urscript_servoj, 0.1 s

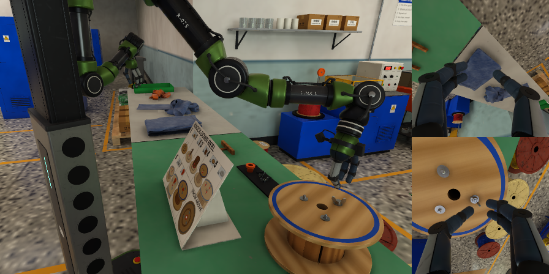R joints 53 33 57 -21 -107 -51, 413 -682 1018, 23 -2 -97, 97 -8 23, 22, tips 0 -20 146, 12 18 147, -12 19 147. L joints 22 -11 135 -43 -97 -111, 365 421 1157, 21 15 -97, -20 97 11, 46, tips 0 32 146, 12 -31 146, -12 -31 146. Torso joints 843. Base. Camera -299 -888 1385, 63 69 -36, 74 -67 1
servoj([0.9241, 0.5740, 0.9974, -0.3597, -1.8729, -0.8967]) # right
rq_move(211) # right
set_thumb([0.000, -0.020, 0.146]) # right
set_index([0.012, 0.018, 0.147]) # right
set_middle([-0.012, 0.019, 0.147]) # right
servoj([0.3760, -0.2004, 2.3479, -0.7509, -1.6851, -1.9423]) # left
rq_move(163) # left
set_thumb([0.000, 0.032, 0.146]) # left
set_index([0.012, -0.031, 0.146]) # left
set_middle([-0.012, -0.031, 0.146]) # left
set_torso([0.843])
set_base([0.000, 0.000, 0.0000])

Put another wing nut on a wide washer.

servoj([0.9202, 0.5682, 1.0100, -0.3612, -1.8800, -0.8947]) # right
set_index([0.012, 0.019, 0.147]) # right
servoj([0.3845, -0.1960, 2.3407, -0.7453, -1.6801, -1.9460]) # left
rq_move(162) # left
set_base([0.002, 0.005, 0.0116])
